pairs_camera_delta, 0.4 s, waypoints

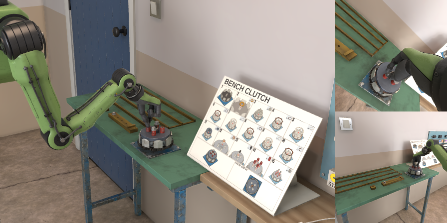R -69 41 1787, 4 93 37, 78 -26 57, 0, tips 9 38 125, 25 52 125, 6 45 70, -10 42 62. Base. Camera 844, 1 -92 -40

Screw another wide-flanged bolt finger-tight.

position x=+0 y=+0 z=+1 rotation rx=+0.0 ry=-0.1 rz=+0.0 thumb thumb_x=+13 thumb_y=+14 thumb_z=-6 index index_x=-6 index_y=-12 index_z=-6 middle middle_x=+0 middle_y=+0 middle_z=-1 ring ring_x=+0 ring_y=+0 ring_z=+0 | base forward=+0 left=+0 turn_left=+0.0
